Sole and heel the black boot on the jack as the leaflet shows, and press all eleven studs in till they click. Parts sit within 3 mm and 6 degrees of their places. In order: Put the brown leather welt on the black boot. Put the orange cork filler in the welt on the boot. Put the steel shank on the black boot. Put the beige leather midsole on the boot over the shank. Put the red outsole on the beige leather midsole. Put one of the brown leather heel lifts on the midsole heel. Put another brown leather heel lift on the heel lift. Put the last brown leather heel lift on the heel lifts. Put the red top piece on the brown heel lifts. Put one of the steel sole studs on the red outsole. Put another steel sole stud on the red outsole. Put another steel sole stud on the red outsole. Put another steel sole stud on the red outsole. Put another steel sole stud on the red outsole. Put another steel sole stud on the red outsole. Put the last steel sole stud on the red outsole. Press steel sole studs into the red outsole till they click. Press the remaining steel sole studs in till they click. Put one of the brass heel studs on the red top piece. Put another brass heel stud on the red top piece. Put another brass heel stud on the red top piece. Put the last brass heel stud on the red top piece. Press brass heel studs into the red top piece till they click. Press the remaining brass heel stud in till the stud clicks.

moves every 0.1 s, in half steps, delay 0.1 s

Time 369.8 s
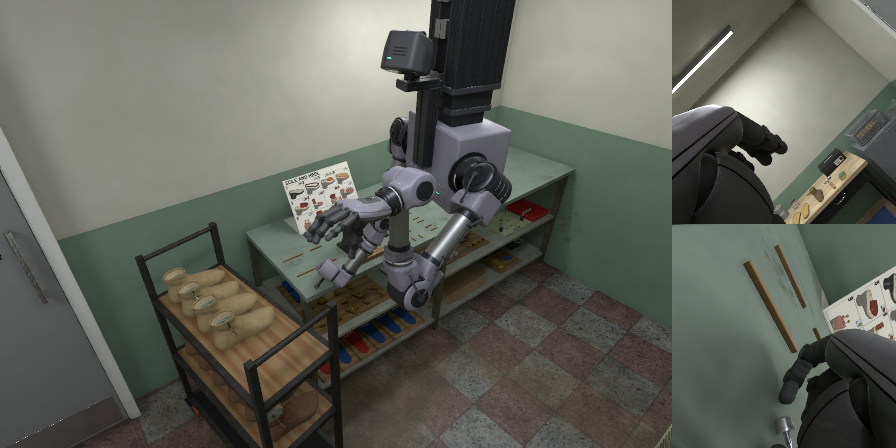C533 R480810617533587536444487582020t515520608i523568609m505543574r489540565l473538559e536714590 L493627426448575460572564527096t515512623i526395624m505394625r484394622l460398603e541686454

R497478500493490500500t500503500
R494474502486478498500t500505500
R496480508479464499500
R492488509472454499500
R493494510466446498500
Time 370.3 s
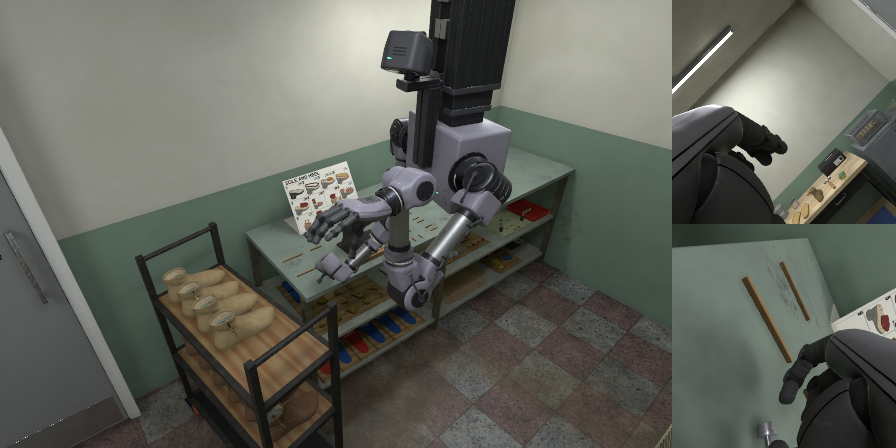C533 R479805617529590532433495574017t516524608i523568609m505543574r489540566l473538559e548717595 L493627426448575460572564527096t515512623i526395624m505394625r484394622l460398603e541686454

R492496513462440499500
R491496512462438499500t500500501
R490494513462438499500
R488494511459436499500
R490496513460438500500
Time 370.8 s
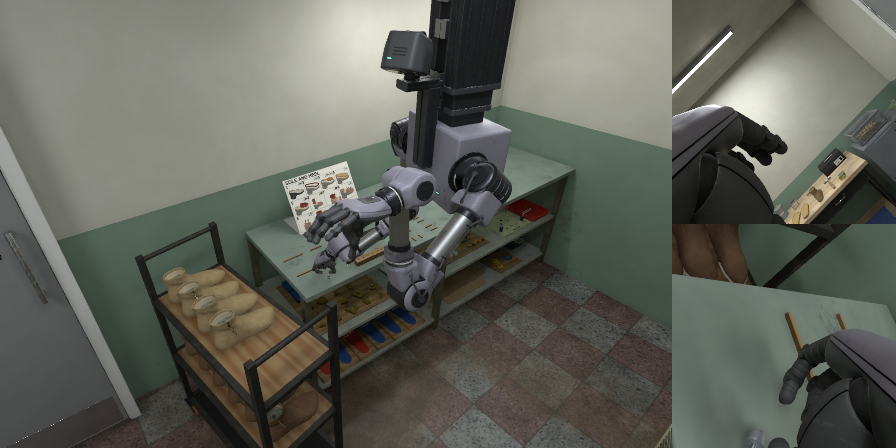C533 R477804619519597514405514529016t516525609i523568609m505543574r489540566l473538559e562715614 L493627426448575460572564527096t515512623i526395624m505394625r484394622l460398603e541686454

R490496513462442499500
R490496513463444498500
R488498511463446498500
R488498511464446499500
R486496511466450498500
